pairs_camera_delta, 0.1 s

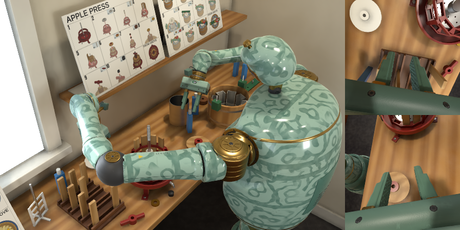R 68 -29 1513, -27 96 -4, -91 -25 32, 41. L -257 118 1305, 11 71 69, 77 38 -51, 28. Base. Camera 1057, 1 -81 -59

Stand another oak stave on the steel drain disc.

R: position x=+0 y=+0 z=+0 | L: position x=-48 y=+13 z=-12 rotation rx=+2.7 ry=+1.1 rz=-1.4 | base forward=+0 left=+0 turn_left=+0.0
